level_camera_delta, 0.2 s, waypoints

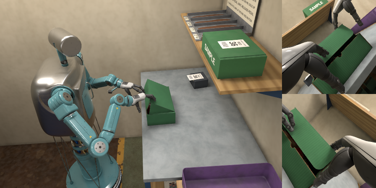R -39 893 1085, 42 88 21, 79 -47 38, 96, tips 15 -12 123, 21 106 124, 4 106 125. L -105 948 1262, 58 79 -22, -73 62 29, 96, tips 15 12 123, 21 -105 125, 4 -106 125. Base. Camera 1901, -5 60 80, 100 8 0

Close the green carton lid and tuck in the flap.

R498504500500500500500t500501500i500499501m500500500 L510509500500500500499t500500501i500500500m500500501 B500500500
